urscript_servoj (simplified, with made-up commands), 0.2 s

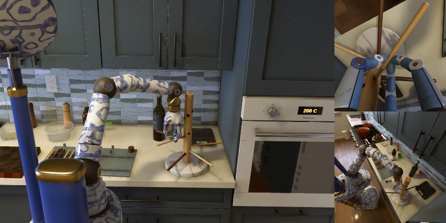R joints 3 33 -57 87 28 75 -103, 418 -322 187, 1 -1 -100, 77 64 0, 4, tips 0 -15 147, 5 5 145, -7 5 145. Torso joints 575. Base. Camera -969 -372 906, 92 5 -38, 6 -100 1
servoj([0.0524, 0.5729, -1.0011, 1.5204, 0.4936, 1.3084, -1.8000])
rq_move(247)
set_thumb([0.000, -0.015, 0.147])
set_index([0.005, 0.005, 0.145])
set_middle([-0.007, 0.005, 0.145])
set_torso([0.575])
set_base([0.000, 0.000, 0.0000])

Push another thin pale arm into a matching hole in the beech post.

servoj([0.0307, 0.5943, -1.0431, 1.5176, 0.5933, 1.3235, -1.6178])
rq_move(255)
set_thumb([0.000, -0.004, 0.142])
set_index([-0.004, -0.002, 0.139])
set_middle([0.001, 0.000, 0.140])
set_base([0.000, 0.000, -0.0004])
